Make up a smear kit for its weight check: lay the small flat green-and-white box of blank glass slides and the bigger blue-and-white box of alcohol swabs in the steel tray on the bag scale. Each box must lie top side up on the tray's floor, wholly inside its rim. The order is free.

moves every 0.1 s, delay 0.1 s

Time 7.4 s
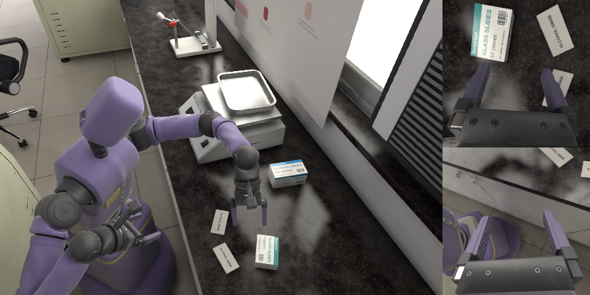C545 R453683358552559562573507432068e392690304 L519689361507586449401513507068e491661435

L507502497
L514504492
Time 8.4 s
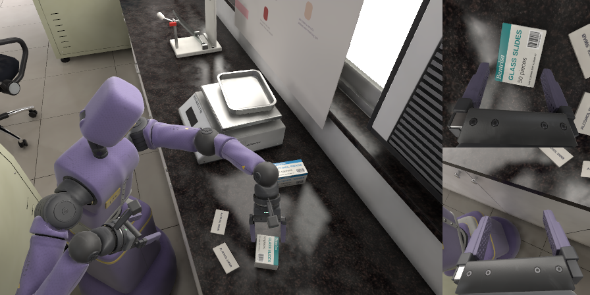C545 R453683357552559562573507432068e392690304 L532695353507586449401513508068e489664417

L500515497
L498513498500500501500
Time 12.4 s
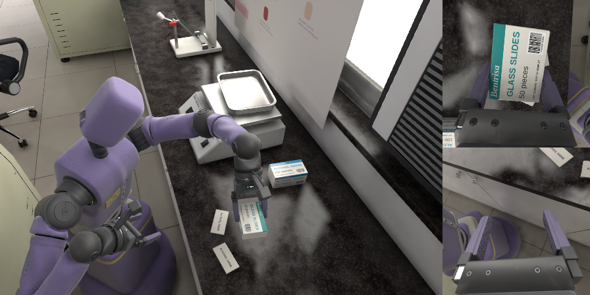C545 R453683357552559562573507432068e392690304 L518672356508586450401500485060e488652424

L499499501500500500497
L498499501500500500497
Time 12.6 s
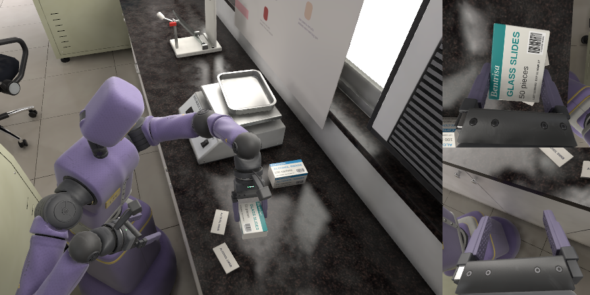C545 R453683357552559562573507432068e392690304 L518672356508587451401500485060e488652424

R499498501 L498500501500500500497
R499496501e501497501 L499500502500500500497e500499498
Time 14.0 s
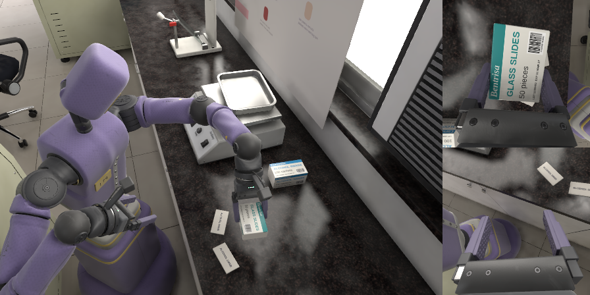C545 R453663358552559562573507433068e390670305 L518673356507587450401499485060e486642427

R499488501e501489501 L498498502500500499497e498494496
R499491500e502493501 L499498502500500499497e498497496
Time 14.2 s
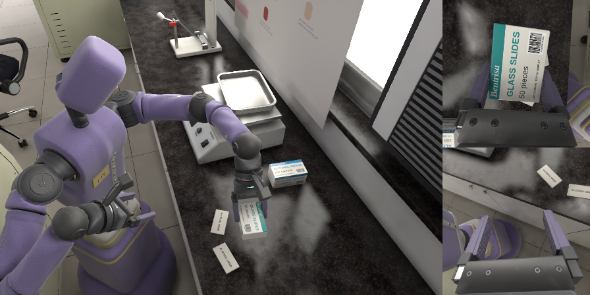C545 R453660358552559562573507433068e390666306 L518673356507587451401500485060e486640427

R499494500e502496501 L499498502500500500497e499499496
Re502499500 Le498500496
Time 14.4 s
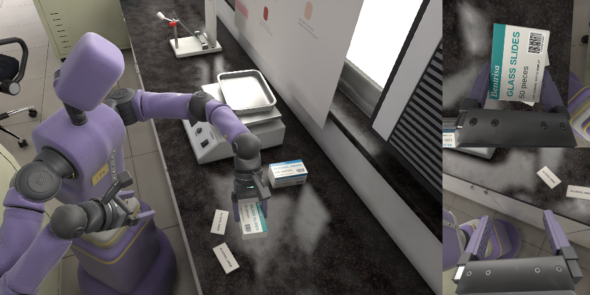C545 R453658357552559562573507433068e389664306 L518673356508587451401500485060e485639427

R499499501
R499499501500500500500 L498498501499500500497
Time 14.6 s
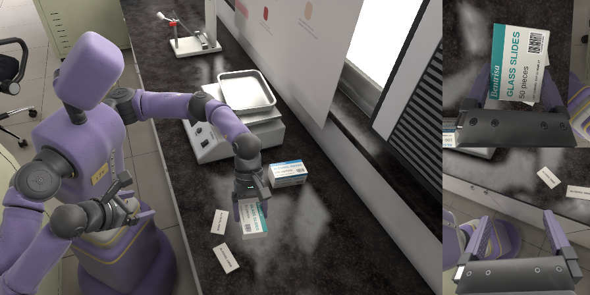C545 R453658357552559562573507432068e389663306 L518673356507587451401500485060e485639427

L498498501499500500497
hold
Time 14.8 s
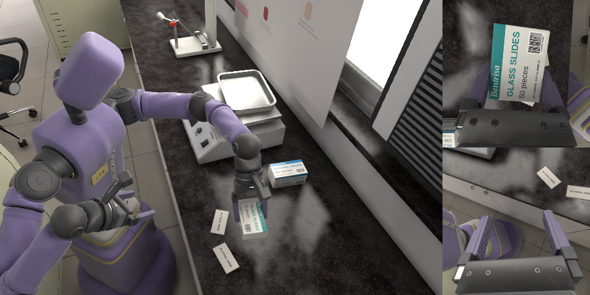C545 R453658357552559562573507433068e389663306 L518673356507587450401500485060e485639427

L497492505500498500497
L492473513500491499497
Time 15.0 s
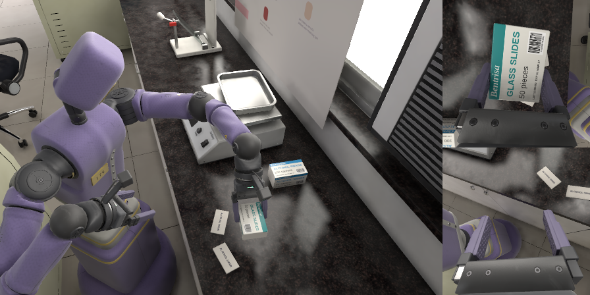C545 R453658357552559562573507433068e389663306 L518673356507587450401500485060e485639427

L488459523499484499497
L488459534499482500497
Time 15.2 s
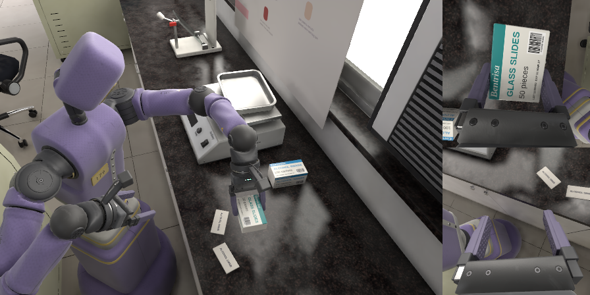C545 R453658357552559562573507433068e389663306 L517668358511587451402500479060e485636430

L491468543500482500497
L495479550500482500500
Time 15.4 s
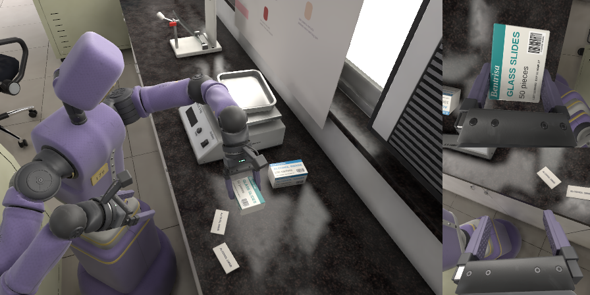C545 R453658357552559562574507433068e389663306 L514657367519586453407500463060e485632438

L498489554500482500500
L500496556500481501500
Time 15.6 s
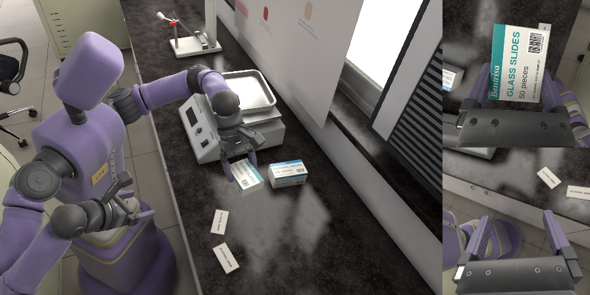C545 R453658357552559562574507433068e389663306 L514654378526586456413501450060e483630447

L501500557501481501500
L501502557501482500500
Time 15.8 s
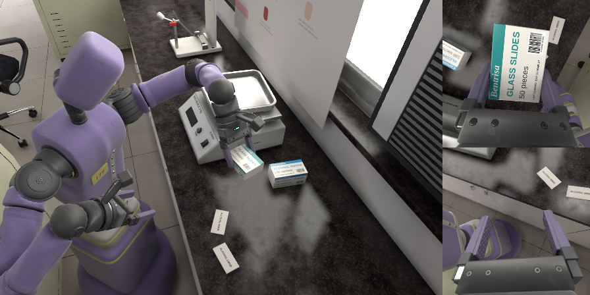C545 R453658358552559562574507433068e389663306 L514653390531586460421500439060e481630457

L501502557500482500500
L502501557500481500500
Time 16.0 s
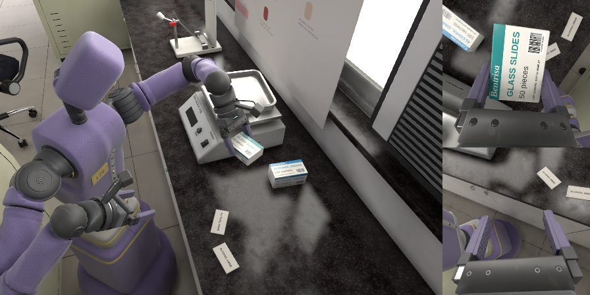C545 R453658358552559562574507433068e389663306 L514654399535586464428501431060e477632466

L502501557501481500500
R499500500 L501501556501482500500
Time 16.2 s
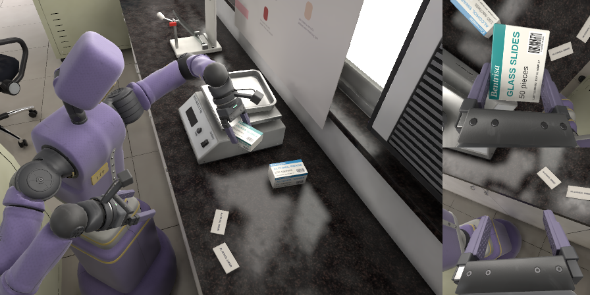C545 R453658358552559562574507433068e389663306 L515654415541586470441500419060e472635473

L501501557500482500500
L500502557500481500500
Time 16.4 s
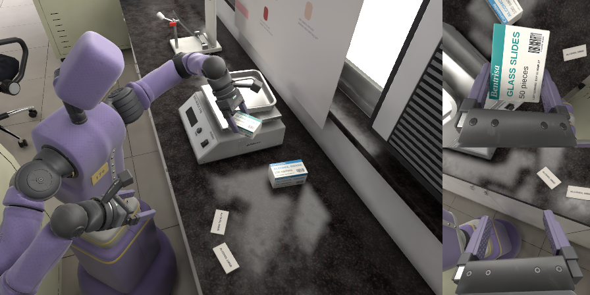C545 R453658358552559562573507433068e390663306 L516655427545586476452500412060e468638479

L500502557501481500500
L501501557501481500500
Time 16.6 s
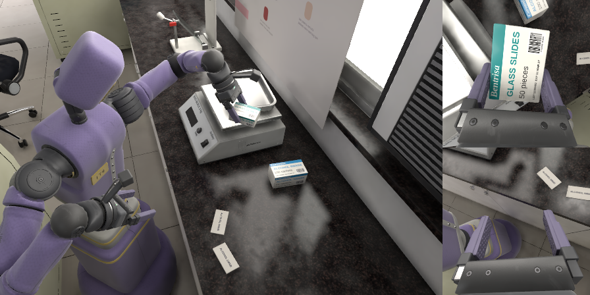C545 R453658358552559562573507433068e390664306 L516656439548586482465500406060e462641484

L501501557500481500500
L500501557500482500500
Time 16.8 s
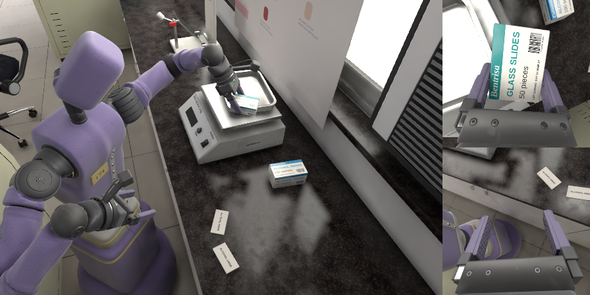C545 R453658358552559562573507433068e390664306 L517656452550586489479500402060e457643488

L499501557501482500500
Re501501500 L499501557501481500500e490509505
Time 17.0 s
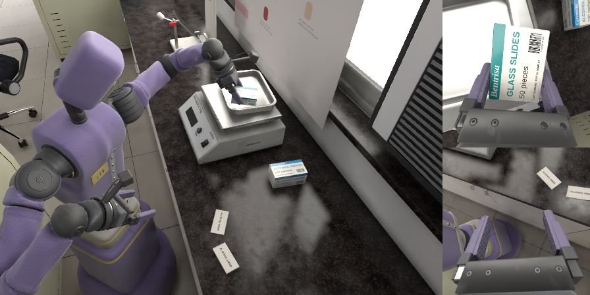C545 R453658358552559562573507433068e390664306 L517657464550586495492500400060e453645490

L500501556501482500500
L500500553501484500500
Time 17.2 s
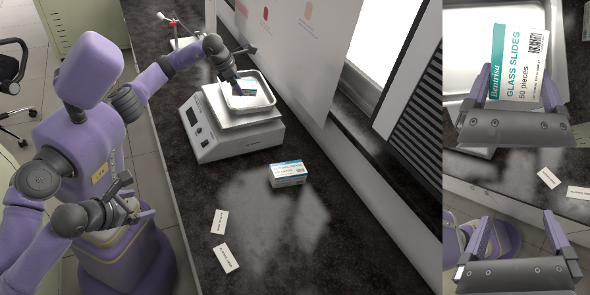C545 R453658358552559562573507433068e390663306 L517657474551586501502500400060e450647492

L499501548501487500500
L498500540501492499500
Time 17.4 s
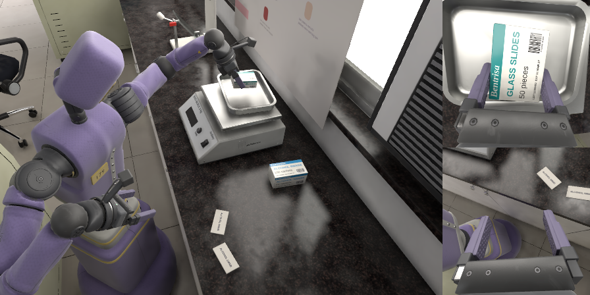C545 R453658358552559562573507433068e389663306 L518658488550586508517500401060e449648492

L498500529
L498499514
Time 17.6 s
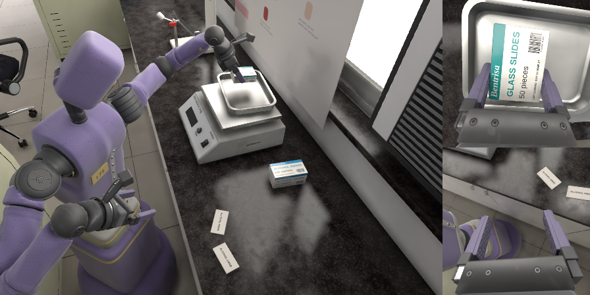C545 R453658358552559562573507433068e389663306 L518658496550586511521500402060e448649493

hold
L499498500
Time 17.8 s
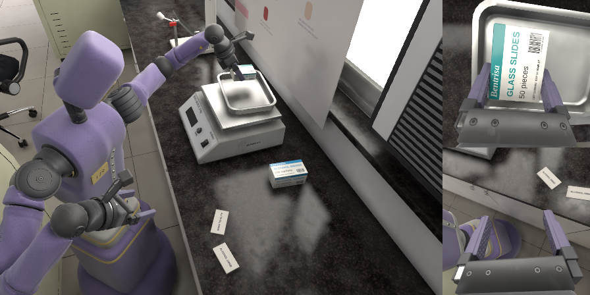C545 R453658358552559562573507432068e389663306 L518658498550586511521500402060e447649493

hold
hold
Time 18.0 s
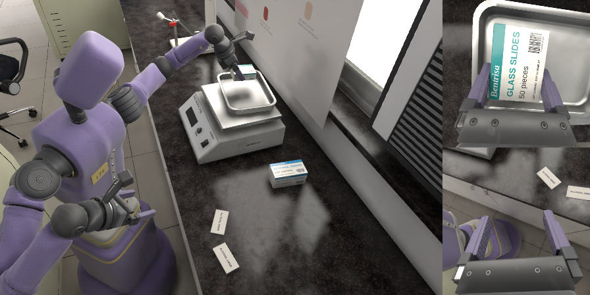C545 R453658358552559562573507432068e389663306 L518658498550586511521501402060e447649493

hold
L498498500500500500497
L498497499500500500497
L498497499500500500497
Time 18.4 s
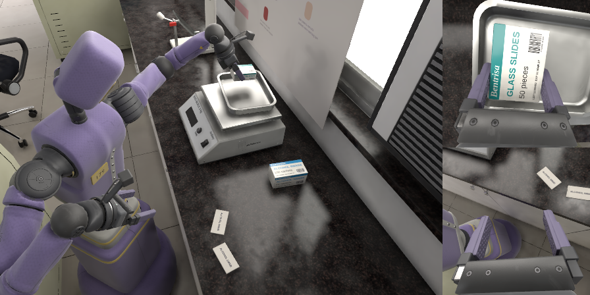C545 R453658358552559562573507432068e389663306 L518658498549586511521501402060e447649493

L498498499500500500497
L498498499500500499497
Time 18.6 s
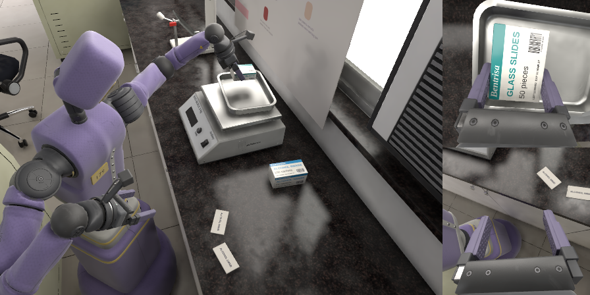C545 R453658358552559562573507432068e389663306 L518658498549586511521501402060e447648493

L498498499500500499497
L498498500500500500497
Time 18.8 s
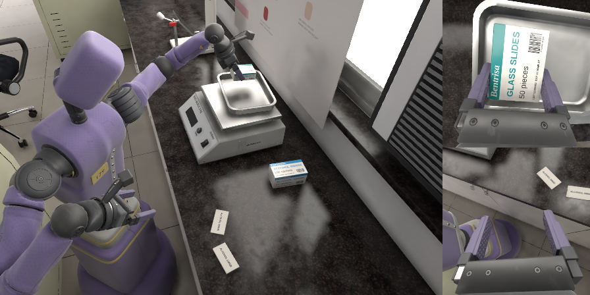C545 R453658358552559562573507432068e389663306 L517658498550586511521500402060e447648493

L499498500500500500497
L499498499500500500497
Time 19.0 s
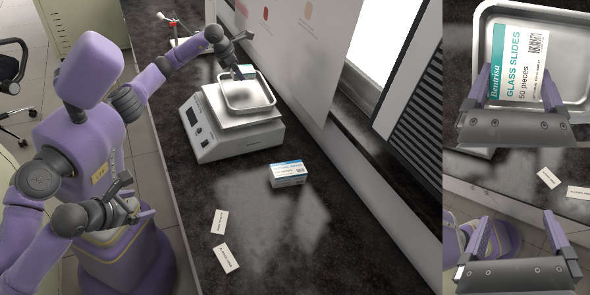C545 R453658358552559562573507432068e389663306 L517658498550586511521500402060e447648493

L498498499500500500497
L498498500500500499497
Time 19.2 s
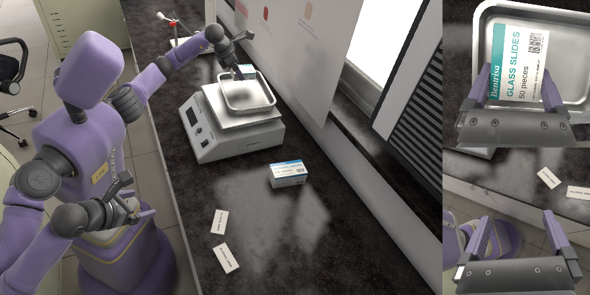C545 R453658358552559562573507432068e389663306 L517658498549586511521500402060e447648493

L499499500500500499497
L498504498500499499500
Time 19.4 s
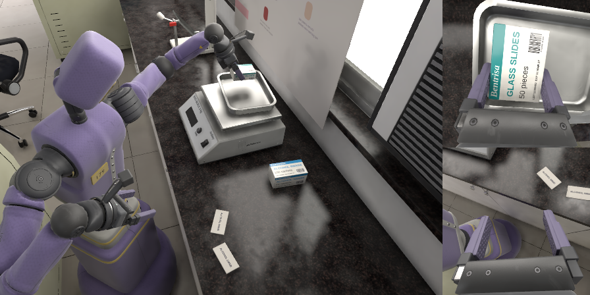C545 R453658358552559562573507432068e389663306 L517658498550586511521500402060e447648493

L498510496501499499500
L498514497501500499497
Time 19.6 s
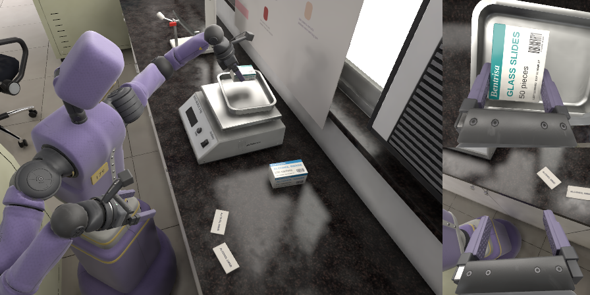C545 R453658358552559562573507432068e389663306 L517659498550586511522500402060e447649493

L498515498500500499497
L498515499e496507500
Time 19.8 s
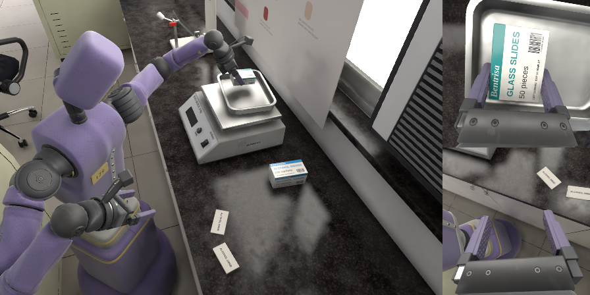C545 R453658358552559562573507432068e389663306 L517663497550585512522501402060e445650493

L498513500
L498509500
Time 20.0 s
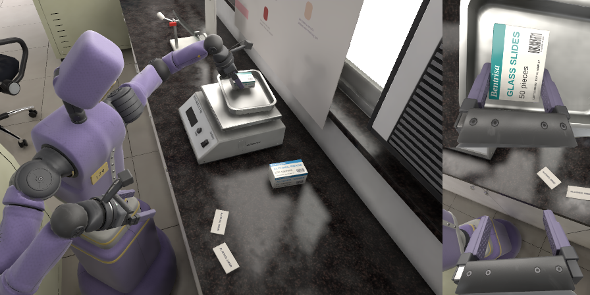C545 R453658358552559562573507432068e389663306 L517667497551585512522500403060e443652494

L499507499
L499503499
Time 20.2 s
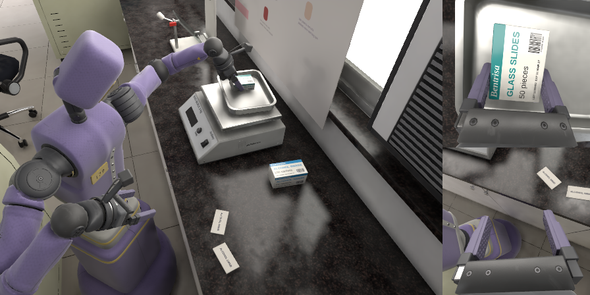C545 R453658358552559562573507433068e389663306 L517669497551585512522500402060e442652494

L498501500500500500510
hold
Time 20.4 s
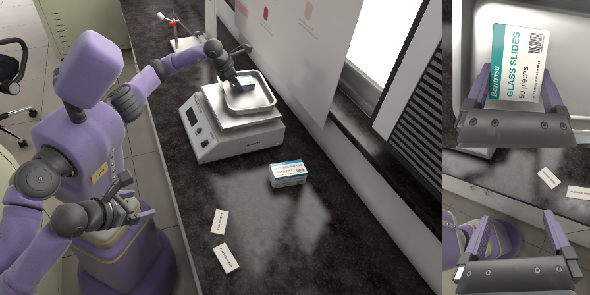C545 R453658358552559562573507432068e389663306 L517670497551585512522500403060e442653494

hold
hold
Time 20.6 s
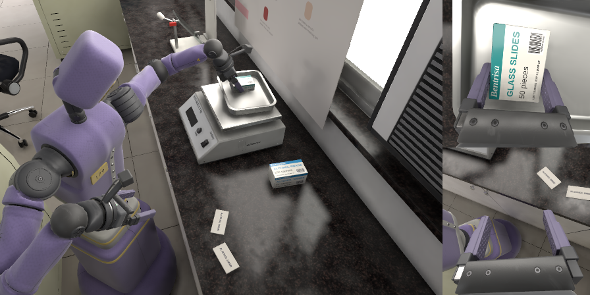C545 R453658358552559562573507432068e389663306 L517670497551585512522500402067e442653494

hold
hold
L497491499
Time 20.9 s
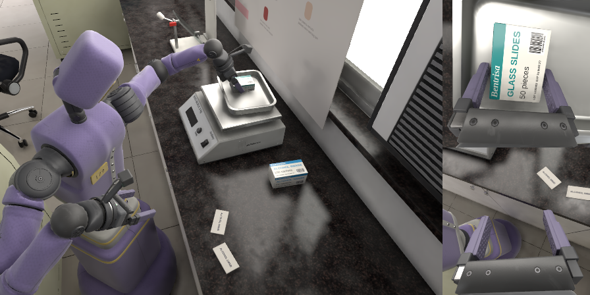C545 R453658358552559562573507432068e389663306 L517670497551585512522500403068e442653494

L495484498
L492479497
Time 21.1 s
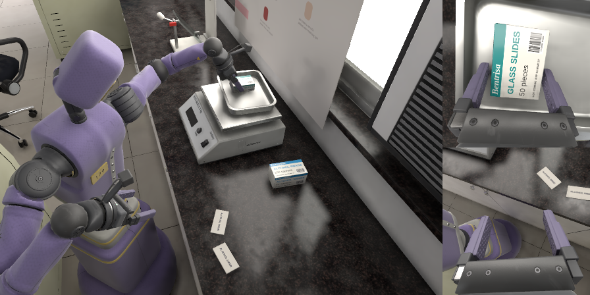C545 R453658358552559562573507432068e389663306 L517668497551585512522500403068e442652494

L492477495
L497478484
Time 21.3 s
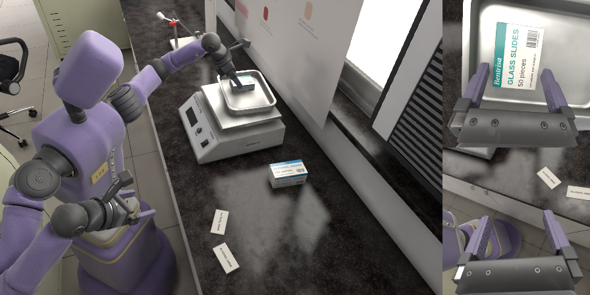C545 R453658358552559562573507432068e389663306 L515664496551585512522500403068e443652494

L504481471500500501500
L512487461500500502500
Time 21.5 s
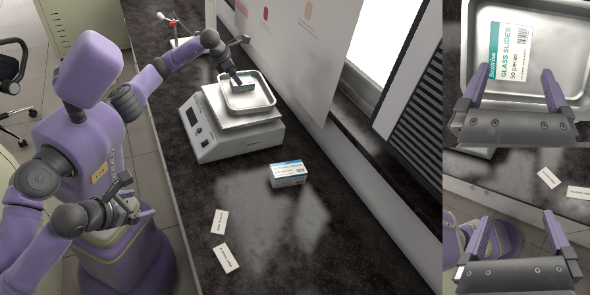C545 R453658358552559562573507432068e389663306 L515658492551585512522500403068e444650494

L517494456
L518498455499500501500
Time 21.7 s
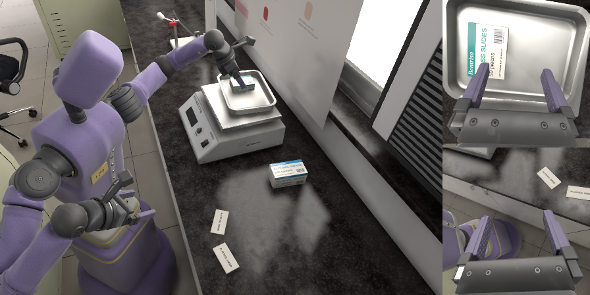C545 R453658358552559562573507432068e389663306 L518656483549586512522501403068e449647492

L518499455499501502500
L519500455
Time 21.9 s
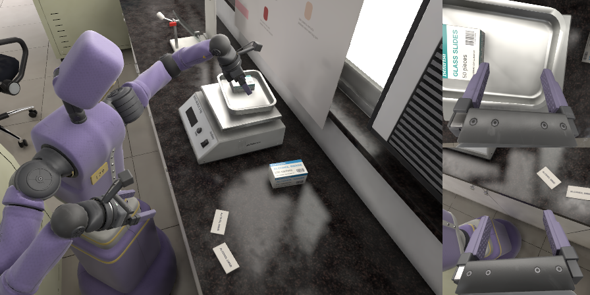C545 R453658358552559562573507432068e389663306 L523656473548587512522501403068e455644489

L519501455499500501500
L519503455499500501500
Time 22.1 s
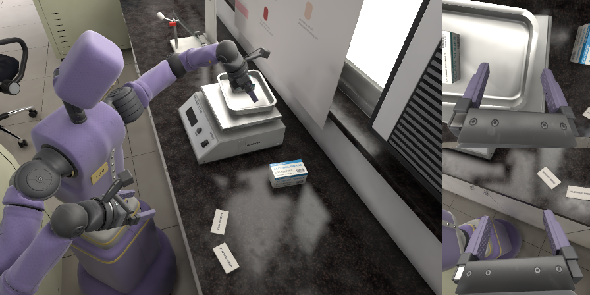C545 R453658358552559562573507432068e389663306 L527656463547587511522501402068e461641485

L519506455499501501500
L518511456499501501500e525490471
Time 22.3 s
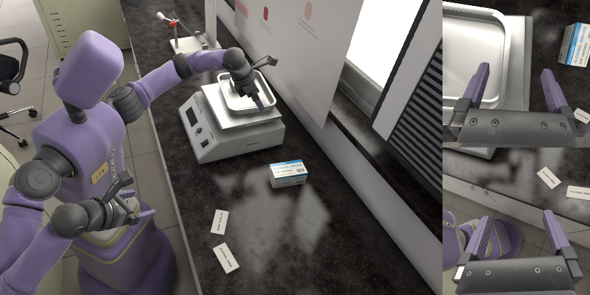C545 R453658358552559562573507432068e389663306 L532658453546588511522501402068e467639480

L518515458499500502500
L517519460
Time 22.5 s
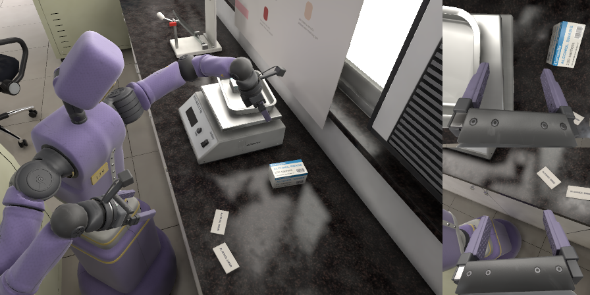C545 R453658358552559562573507432068e389663306 L536661443545589510522501402068e472637474

L516524461499501501500
L515527464499501501500
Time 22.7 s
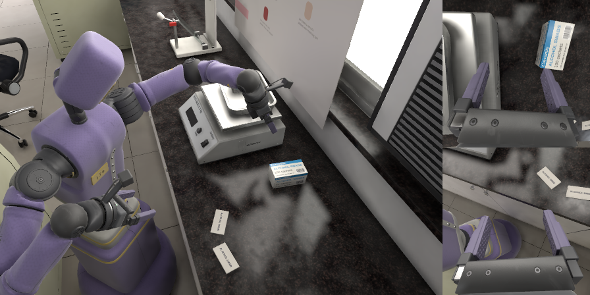C545 R453658358552559562573507432068e389663306 L540665434543589510522501402068e477636468

L515529466
L513529469500500501500
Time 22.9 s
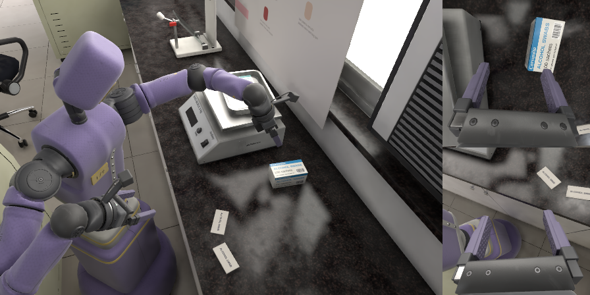C545 R453658358552559562573507432068e389663306 L543672427542590510521500402068e481637461

L512527472499501501500
L509523477
